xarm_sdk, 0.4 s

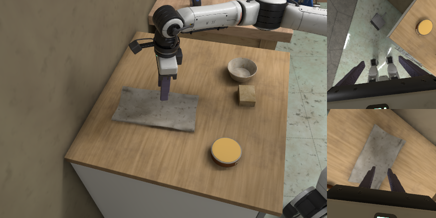R 537 -558 58, 6 -10 -99, -36 -93 7, 46. L 372 -31 179, 0 0 -100, 0 -100 0, 128. Camera 799 13 730, -26 -58 -77, -88 47 -6
right.set_servo_cartesian([537.2, -558.2, 58.5, 175.9, -5.4, -20.9])
right.set_gripper_position(308)
left.set_servo_cartesian([371.7, -31.0, 178.7, 180.0, 0.0, 0.0])
left.set_gripper_position(850)

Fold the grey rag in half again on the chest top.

right.set_servo_cartesian([514.8, -533.6, 70.5, 176.1, -2.9, -3.9])
left.set_servo_cartesian([371.4, -31.1, 178.7, 180.0, 0.0, 0.0])
